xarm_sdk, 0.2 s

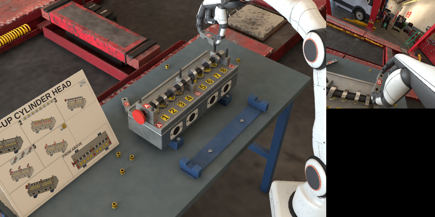R 402 -604 246, 13 11 -99, 65 -76 1, 49, tips 21 19 176, 21 114 178, 9 64 89, -15 61 79, -31 59 72. Base. Camera 478 805 1178, 5 -73 -68, -100 -7 0
arm.set_servo_cartesian([402.0, -604.4, 246.1, 179.7, -9.7, 40.4])
arm.set_gripper_position(306)
arm.move_thumb(21.3, 19.0, 176.3)
arm.move_index(21.5, 114.1, 177.9)
arm.move_middle(8.8, 64.4, 88.8)
arm.move_ring(-14.6, 60.9, 79.3)
arm.move_little(-31.1, 59.2, 71.8)
base.move(0.0, 0.0, 0.0)

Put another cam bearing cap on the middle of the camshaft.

arm.set_servo_cartesian([422.8, -556.4, 248.2, 180.1, -10.0, 43.9])
arm.set_gripper_position(210)
arm.move_thumb(22.4, 39.9, 173.5)
arm.move_index(23.3, 92.6, 175.1)
arm.move_middle(8.8, 64.5, 88.7)
arm.move_ring(-15.0, 61.4, 78.9)
arm.move_little(-30.4, 59.2, 71.8)
